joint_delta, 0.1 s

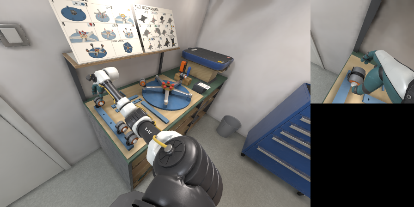R joints 51 34 69 34 -77 13, 643 -480 127, 9 25 -97, 94 -34 0, 78, tips 15 0 124, 24 93 125, 6 93 125, -10 40 66, -22 39 60. Torso joints 246. Base. Head -65 38. Camera 89 -84 611, 25 -72 -65, -90 -42 11

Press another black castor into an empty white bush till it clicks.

R475500512500522510500t500500500i501501500m500501500r500500499l501500499 B500500500
